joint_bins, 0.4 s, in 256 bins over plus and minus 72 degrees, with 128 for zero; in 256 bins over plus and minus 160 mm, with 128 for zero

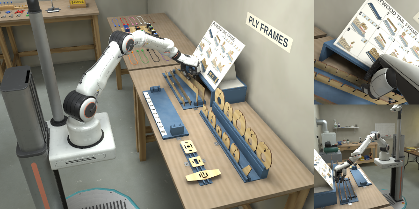R joints -41 51 67 -67 45 71, 757 453 88, 18 -1 -98, 98 -8 18, 1, tips 21 50 176, 22 83 178, 9 62 105, -14 57 94, -30 56 84. Torso joints 549. Base. Camera 101 -1164 1051, 21 80 -56, 97 -26 0

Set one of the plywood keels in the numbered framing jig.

128 128 128 128 128 128 0 128 131 128 128 125 128 128 128 128 128 128 128 128 128 128 128 128 128 128
